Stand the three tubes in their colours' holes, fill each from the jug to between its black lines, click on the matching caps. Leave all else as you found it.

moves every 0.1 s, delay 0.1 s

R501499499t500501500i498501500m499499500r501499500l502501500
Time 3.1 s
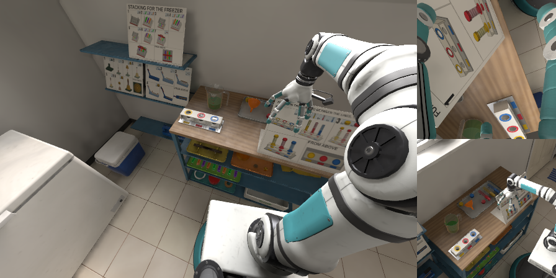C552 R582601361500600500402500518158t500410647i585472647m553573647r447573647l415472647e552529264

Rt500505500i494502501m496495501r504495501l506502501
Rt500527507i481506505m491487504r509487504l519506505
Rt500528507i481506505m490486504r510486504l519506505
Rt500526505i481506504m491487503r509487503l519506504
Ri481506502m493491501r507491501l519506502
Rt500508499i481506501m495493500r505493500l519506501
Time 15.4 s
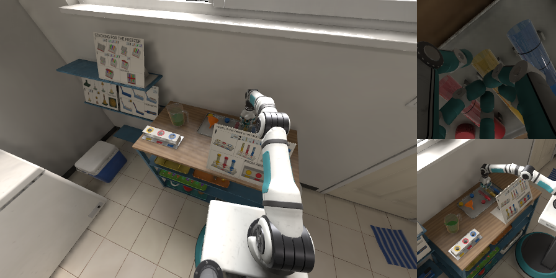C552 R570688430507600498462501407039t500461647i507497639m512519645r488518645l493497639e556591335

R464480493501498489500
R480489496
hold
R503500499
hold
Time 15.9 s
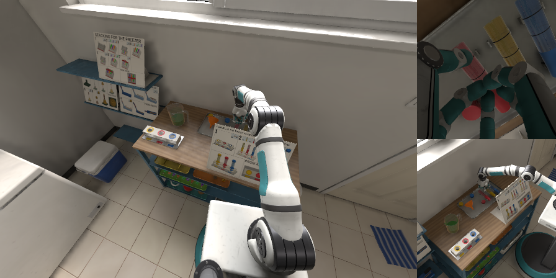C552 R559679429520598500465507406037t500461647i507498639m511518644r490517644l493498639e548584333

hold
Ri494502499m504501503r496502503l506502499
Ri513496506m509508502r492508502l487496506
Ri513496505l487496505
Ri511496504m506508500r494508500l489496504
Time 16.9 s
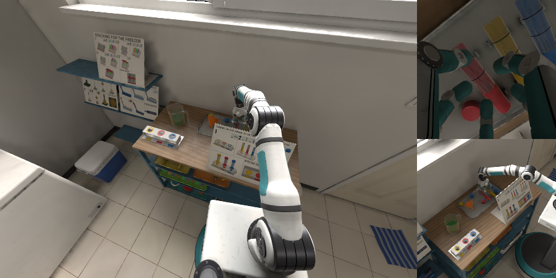C552 R559679429519598499465506406067t500461647i528491646m526535647r475534647l473491646e548584333

hold
hold
Rm500501500
R502499499
R507499499500501502500
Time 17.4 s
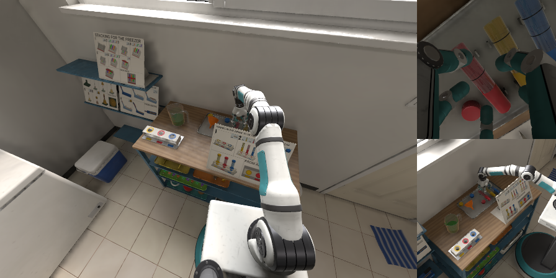C552 R559679429519598499465506406078t500461647i529491647m530541647r470541647l471491647e548584333

R515499500500501504500
R525499501500502507500
R531499501499503509500
R526498500499503508500
R516498500500502506500
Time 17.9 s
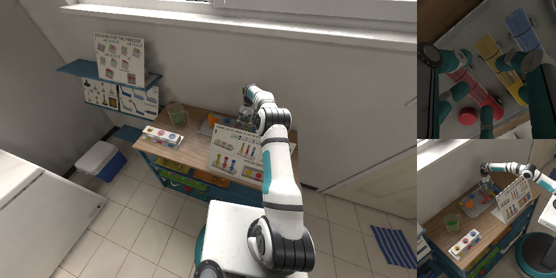C552 R570679429507600498461501408078t500461647i529491647m530541647r470541647l471491647e556587333

R507499499
R503499499
hold
hold
R502505499
R502512499
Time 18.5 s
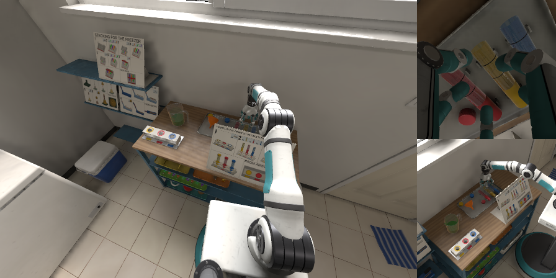C552 R572679430505600498460500408078t500461647i529491647m530541647r470541647l471491647e558587333

R503522499
R503528498
R503528498
R502522498
R501513498
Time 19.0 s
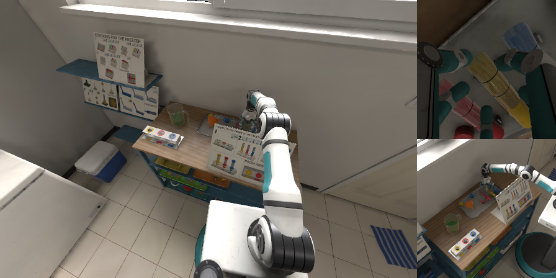C552 R573692429505600498460500408078t500461647i529491647m530541647r470541647l471491647e559594335

R501506499
hold
hold
hold
hold
Ri492502501m493491500r507490500l508502501
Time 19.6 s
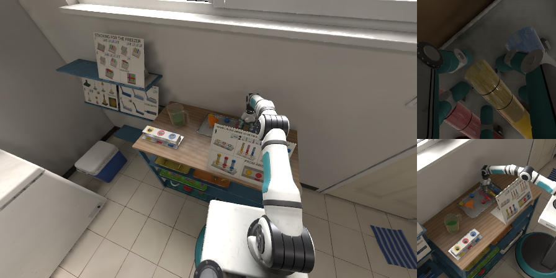C552 R573696430505600498460500408078t500461647i529491647m530541647r470541647l471491647e559597336

Ri491503500m495494503r504493503l509503500
Ri487504497m495492502r505492502l513504497
Ri485505494m493490500r507490500l515505493
R501499498i484505492m491488498r509488498l517505491
Ri483504491m491488497r509488497l517504491
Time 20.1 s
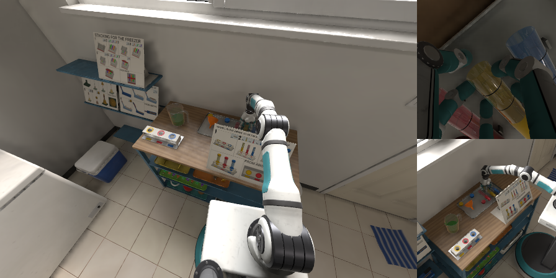C552 R573696430505600498460500408059t500461647i521495647m522529648r478529649l479495646e559596336

Rm491488496r510488496
Rm489488495r512488494
Rm490490496r512490495
Rm490493496r511492495
Rr511493496
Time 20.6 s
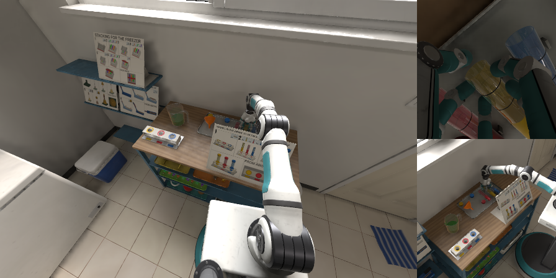C552 R573696429505600498460500408053t500461647i520493646m521524648r479525648l479493646e559596336

hold
hold
R501497499
R501494499
R500486498
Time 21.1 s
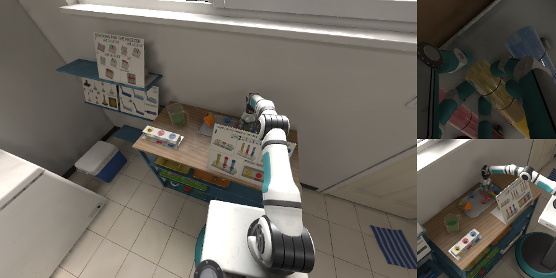C552 R573695430505600498460500408053t500461647i520493647m521524648r479525648l479493646e559596336

R498478498500500499500
R489472497500499497500
R478470496500498494500
R464472494501497489500
R452476492502497485500
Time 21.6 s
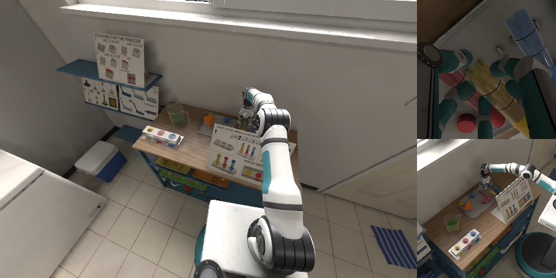C552 R564681428515599499463504407053t500461647i520493647m521524648r479525648l479493646e551585333

R445479491503496484500
R443480490504495484500
R441481490507494484500
R440481490509494484500
R440481489511493486500
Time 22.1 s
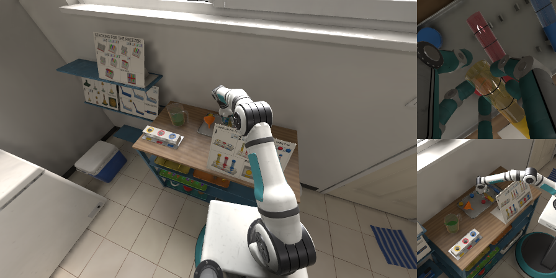C552 R536672425541591510474522406053t500461647i520493647m521524648r479525648l479493646e534576328

R440481489513492487500
R441481489514492489500
R441481489515491491500
R441481489517490492500
R441481489518490494500
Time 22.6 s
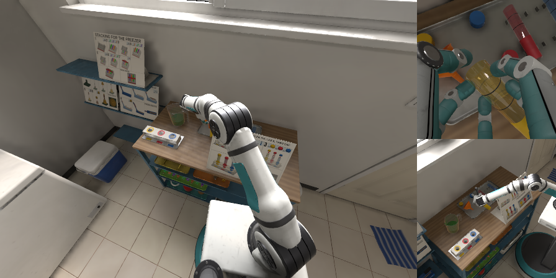C552 R500660421556571543499552415053t500461647i520493647m521524648r479525648l479493646e511569315

R442482489518489496500
R442482489518489497500
R442481489518489500500
R442481489518488502500
R443482490518487503500
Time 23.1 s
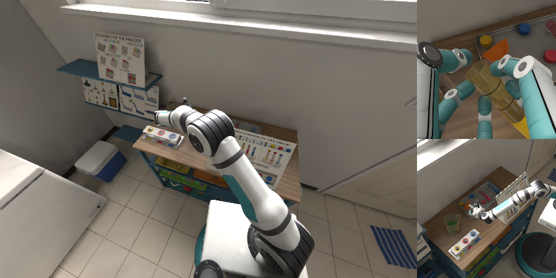C552 R470651418548551572515575436053t500461647i520493647m521524648r479525648l479493646e501568307

R442484490518487504500
R442489492518487506500
R441494493517486508500
R442499495516486509500
R443503496515486510500
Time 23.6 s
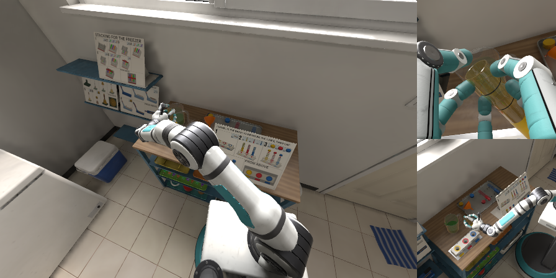C552 R437644415523527594518593469053t500461647i520493647m521524648r479525648l479493646e490573301

R442505497514486511500
R443505497514486511500
R448507497512488510500
R457509498509491509500
R469509497506494506500
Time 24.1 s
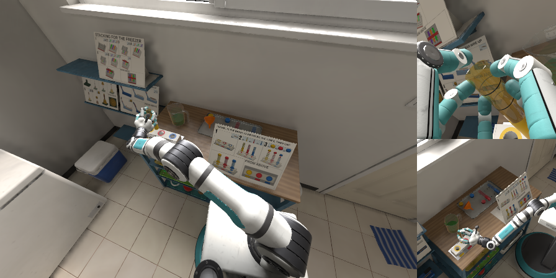C552 R405647415498505600504600495053t500461647i520493647m521524648r479525648l479493646e480591300

R480509497503497503500
R489505499
R495503499501499500500
hold
hold
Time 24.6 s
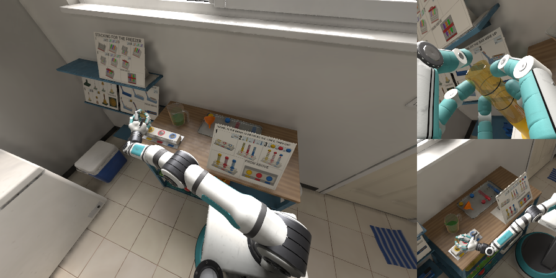C552 R396651414493500600500600500053t500461647i520493647m521524648r479525648l479493646e476605300

hold
hold
hold
R502498499
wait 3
R502498500
R502497502501500502500
R502499502
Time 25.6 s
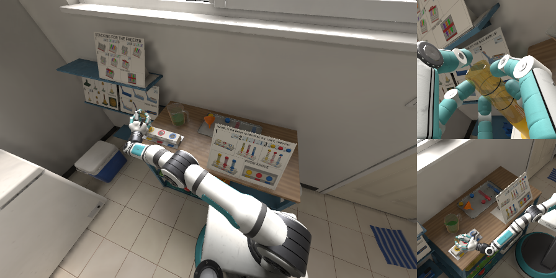C552 R396651415493500600500600500053t500461647i520493647m521524648r479525648l479493646e477605300

R502502501
R502502499
R502503498
R501504498
R501504499
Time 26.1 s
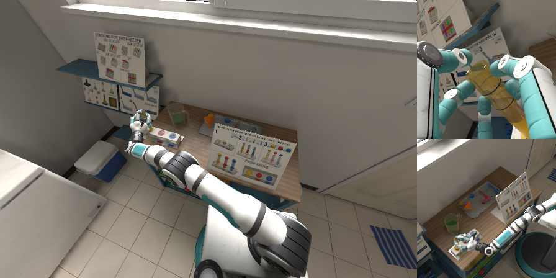C552 R396653416493499600498600501053t500461647i520493647m521524648r479525648l479493646e476608301

R502504499500500501500
R503504499
R503503499500500501500
R503503499
R503503500500500501500
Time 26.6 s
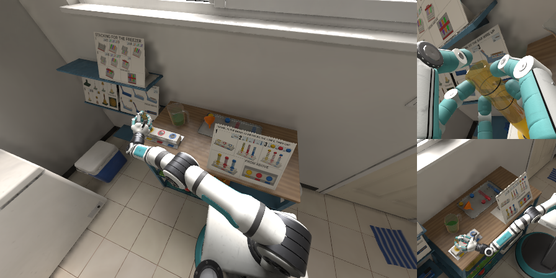C552 R397656416493499600497600501053t500461647i520493647m521524648r479525648l479493646e477610301

R503503500499500501500
R503504499499500501500
R503504499
R504504499500500501500
R504503499
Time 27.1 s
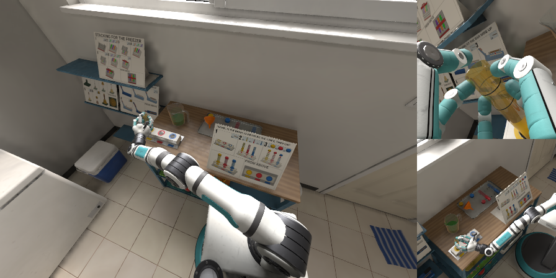C552 R398658416493500600496600500053t500461647i520493647m521524648r479525648l479493646e477611301

R503503499500500501500
R502504499
R502504499
R501504499
R501504498
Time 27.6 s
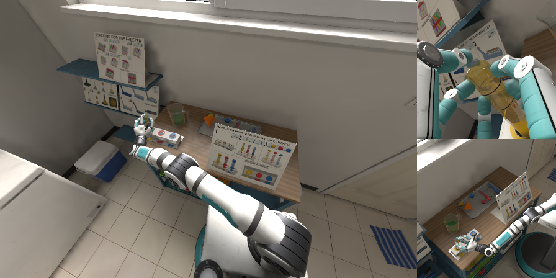C552 R398661417493500600494600499053t500461647i520493647m520524648r478525648l479493646e477613302

R501504498
R500503498500500499500
R499503497501500498500
R498502496501500498500
R498502496501500498500
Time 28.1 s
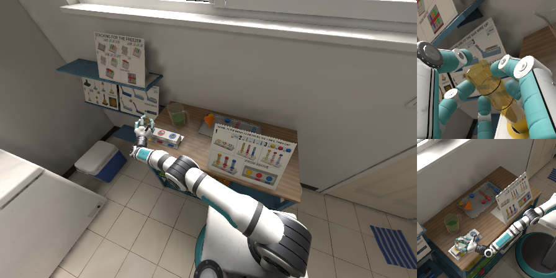C552 R398664416493500600496600500053t500461647i520493647m520524648r478525648l479493646e476617301

R499502497
R500503498
R501502498
hold
hold
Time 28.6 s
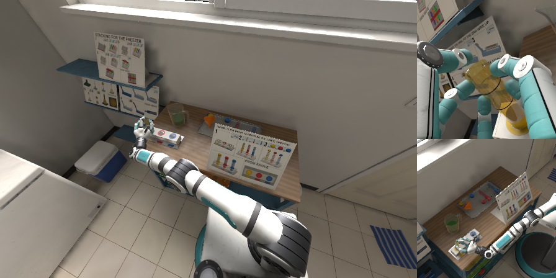C552 R396666416493499600497600501052t500461647i520492647m521524648r479524648l479492646e476621301

Ri499501498m503506500r497505500l501500498
Ri508498499m506509500r493510500l492497499
R502501499i508498499m506508499r494509500
Ri508498499m506509500r493510500l492498499
Ri506498501m507511500r494510500l494499501
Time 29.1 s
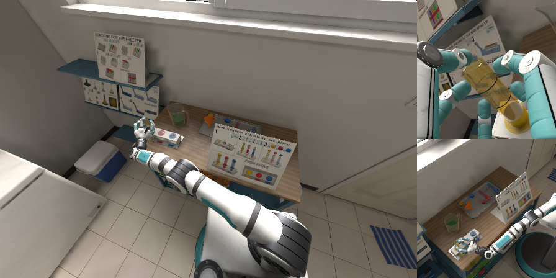C552 R396667416493499600498600501064t500461647i526491646m526531647r473532648l473490645e476622301

Ri502500501m505510500r496508499l498500501
Rm502507499r499505499l500501501
R501498498
hold
hold
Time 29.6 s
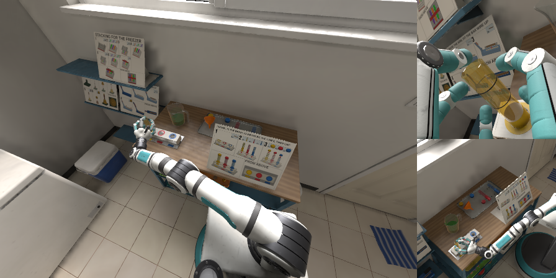C552 R396667416493499600498600501078t500461647i529490646m530541647r470541647l470490646e476622301

hold
R502496495
R503494491499500499500
R503489486497500499500
R506486481495501499500
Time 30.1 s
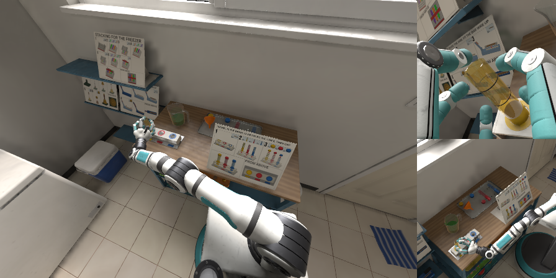C552 R397666413493501600499600499078t500461647i529490646m530541646r470541647l470490646e476618300

R515486479492503496500
R526489480490506493500
R540494485488509489500
R550499490486512486500
R557503495485514485500
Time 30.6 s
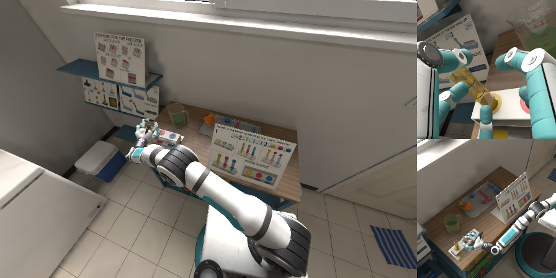C552 R413662404507521598512597479078t500461647i529490646m530541646r470541647l470490646e479589297

R561504498484515485500
R563504501483515487500
R562503505483516489500
R561503510482516491500
R560502513482515494500
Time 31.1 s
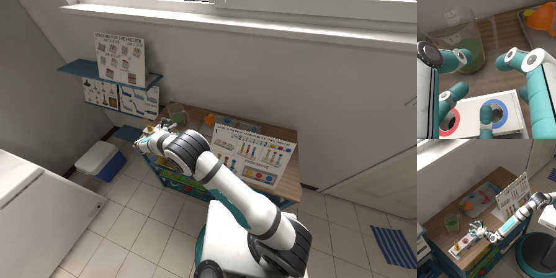C552 R447665404539544581522581445078t500461647i529490646m530541646r470541647l470490646e487578301

R561501514482515496500
R562501514481515498500
R563501514481515500500
R563500514481514502500
R561500514482512505500
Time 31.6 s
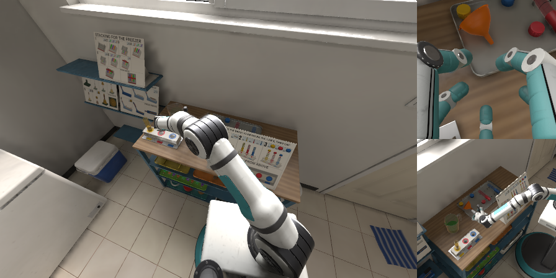C552 R478667410557564551507558419078t500461647i529490646m530541646r470541647l470490646e498574309

R560500514483512507500
R561501515483511509500
R562502516484510511500
R562504518486510513500
R560505520488509515500
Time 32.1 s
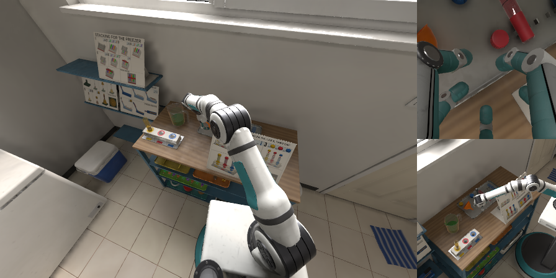C552 R514669418548587513479526406078t500461647i529490646m530541646r470541647l470490646e519575323

R558507523490507517500
R557508524493505518500
R558509524496504518500
R557508524498503519500
R551507521500502517500
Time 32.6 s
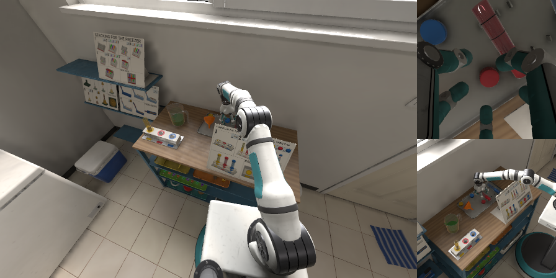C552 R544674431517599498465504407078t500461647i529490646m530541646r470541647l470490646e542587333

R542506517501501514500
R528504511502500510500
R516502505502500506500
R507499501
R503499499
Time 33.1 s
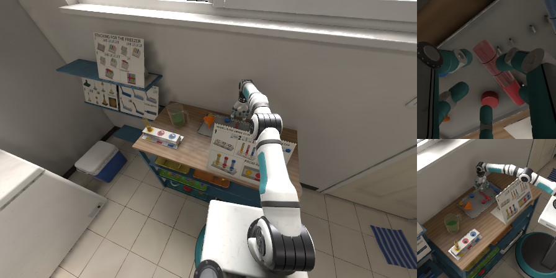C552 R557677437500600500464500407078t500461647i529490646m530541646r470541647l470490646e552595336

hold
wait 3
R500499498
hold
R500499498
hold
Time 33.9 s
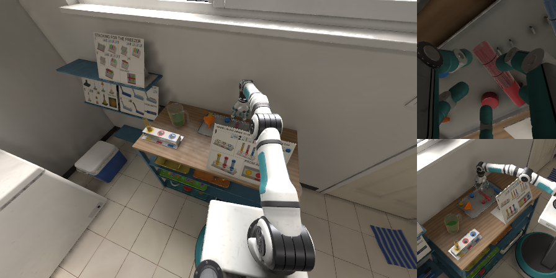C552 R557677437501600500464500407078t500461647i529490646m530541646r470541647l470490646e552595336

hold
R501503498
R501509498
R501518497
R501525497
R501528498500500501500
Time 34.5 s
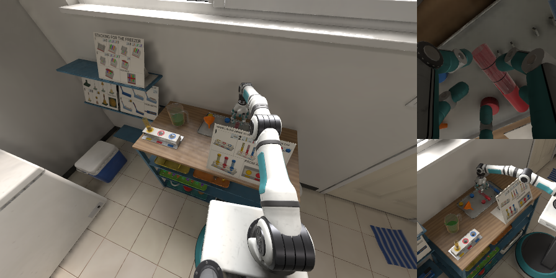C552 R557683436501600500464500407078t500461647i529490646m530541646r470541647l470490646e552597337

R501527498
R501521498500500500500
R501515498
R501508498
R501503499
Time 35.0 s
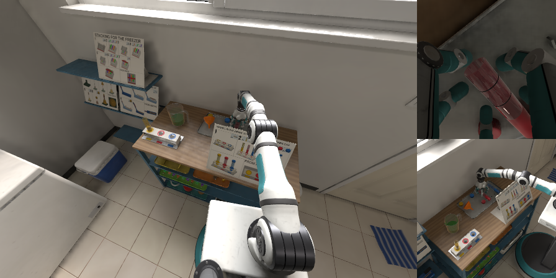C552 R557696436500600499464499407078t500461647i529490646m530541646r470541647l470490646e553605338

hold
hold
hold
Ri492503501m494492502r507492502l508503501
Ri489504498m495494503r505494503l511504498
Ri488504497m494491501r507491500l512504497
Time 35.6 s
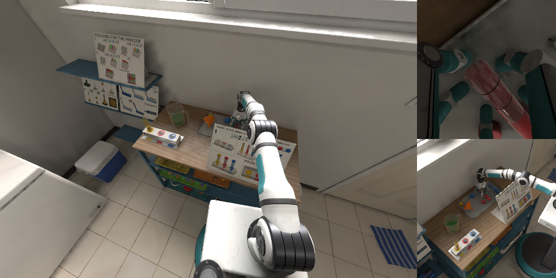C552 R557696436500600500464500407071t500461647i524492647m527537648r473537649l475492647e553605338

Ri486504495m492489499r509488498l514504495
Ri486504494m491488498r509487497l513504495
Ri485503494m492489498r508489498l514502495
Ri486503493m491489497r509489497
Rm490490497r510490497l513502494
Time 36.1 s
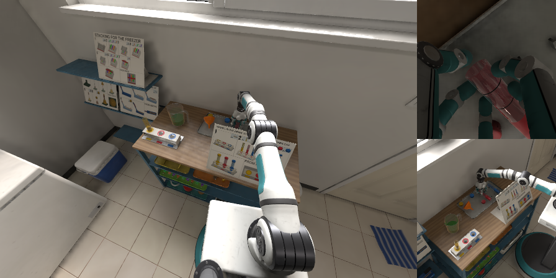C552 R557696436500600500464500407055t500461647i521493647m521527648r479525648l480494646e553605338

Rm491493497r510492497
Rr510494497
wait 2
R501498498
R500495498
R500487498
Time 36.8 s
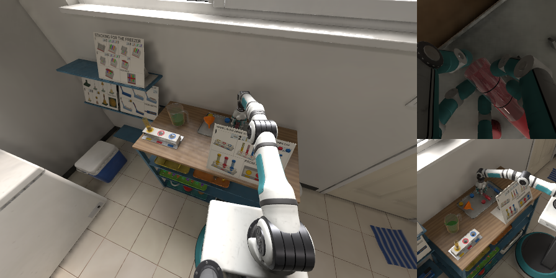C552 R557696436500600499464500407053t500461647i521493647m521525648r479524649l480493647e553605338

R499479498
R492472497500500497500
R482470494500501493500
R468469491501501488500
R456472488502500483500
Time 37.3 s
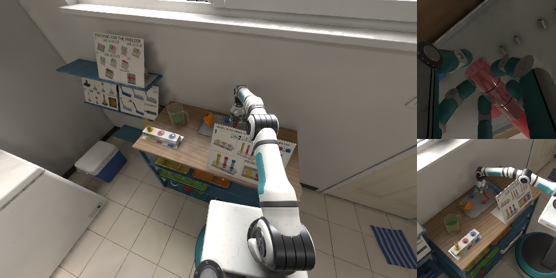C552 R549682434510599500463504407053t500461647i521493647m521525648r479524649l480493646e546592335

R448475486504500481500
R445477485506500480500
R444478484508499480500
R444478484511498481500
R444478484514497483500
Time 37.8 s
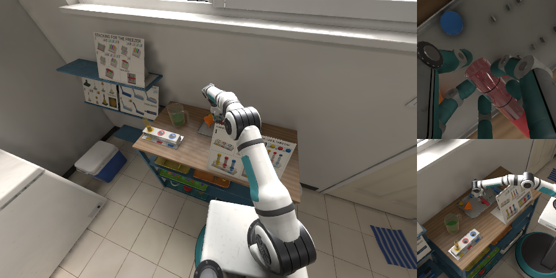C552 R523670429542590511469526409053t500461647i521493647m521525648r479524649l480493646e527583329

R443477484516496484500
R444478483518494486500
R445479484519493488500
R446479484520493490500
R447480484521492492500
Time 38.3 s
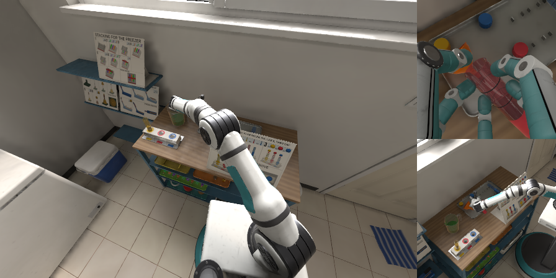C552 R490657421562564546491564423053t500461647i521493647m521525648r479524649l480493646e504576315

R446479484523490495500
R445478483524489497500
R445480483523488499500
R446485485522487501500
R446491486522486503500
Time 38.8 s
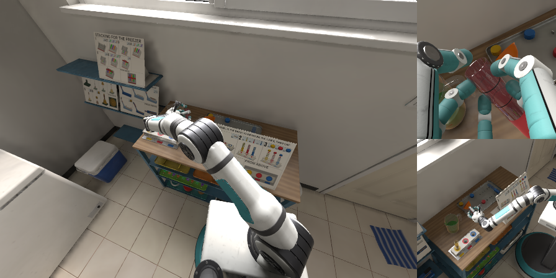C552 R462646416553536576507588453053t500461647i521493647m521525648r479524649l480493646e494574306

R446496487521485505500
R445501488520484507500
R445505488519484508500
R451509489515486507500
R459510491511489506500
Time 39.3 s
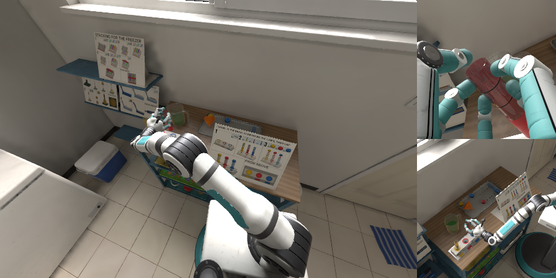C552 R430646410527508596504600491053t500461647i521493647m521525648r479524649l480493646e483583300

R471509494507493504500
R481508495
R490505497501499500500
R495502498
R499500498
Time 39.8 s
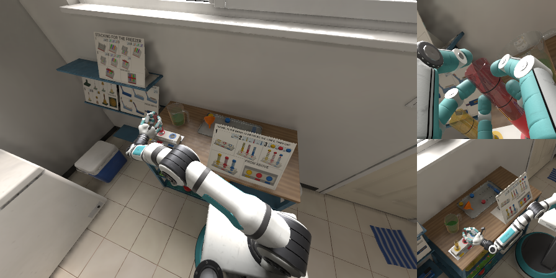C552 R417651408518500598500600500053t500461647i521493647m521525648r479524649l480493646e478596299

hold
hold
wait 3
R502498500
hold
hold
